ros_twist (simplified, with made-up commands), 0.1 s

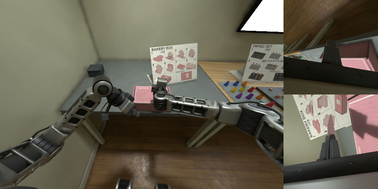R 596 -61 949, 97 -7 -22, -22 7 -97, 0. L 374 55 916, 7 -52 -85, 71 62 -32, 0. Base. Camera 122 8 1297, 71 7 -70, 9 -100 0

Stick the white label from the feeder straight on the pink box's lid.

right_twist: {linear: {x: -0.076, y: 0.023, z: -0.014}, angular: {x: -0.01, y: 0.04, z: 0.43}}
right_gripper: {position: 0.000}
left_twist: {linear: {x: 0.238, y: 0.039, z: 0.072}, angular: {x: 0.27, y: -0.58, z: -0.85}}
left_gripper: {position: 0.000}
cmd_vel: {linear: {x: 0.000, y: 0.000}, angular: {z: 0.00}}
